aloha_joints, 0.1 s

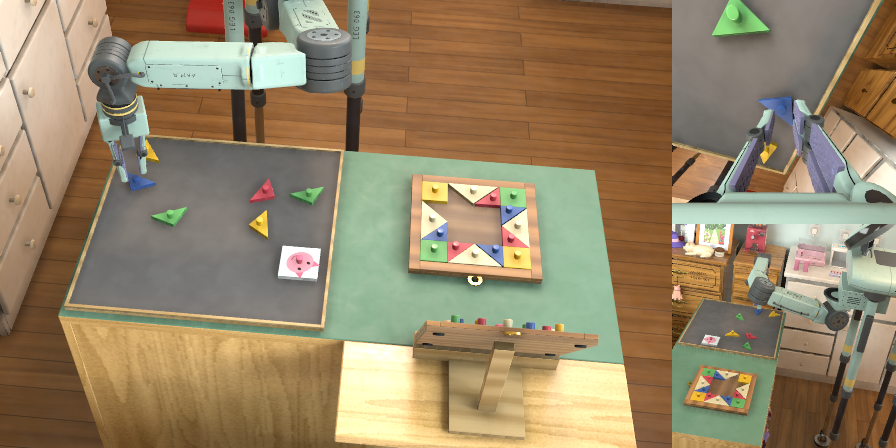R joints -24 108 86 113 72 87 -110, 594 -253 798, 0 0 -100, 36 -93 0, 24. Torso joints 523. Base. Camera 1782 208 2022, -66 -4 -75, -9 100 3
[-0.417, 1.880, 1.503, 1.966, 1.260, 1.511, -1.914, 0.20, 0.523, 0.000, 0.000, 0.000]

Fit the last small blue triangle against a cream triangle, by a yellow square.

[-0.418, 1.871, 1.515, 1.972, 1.272, 1.501, -1.915, 0.20, 0.523, 0.000, 0.000, 0.000]
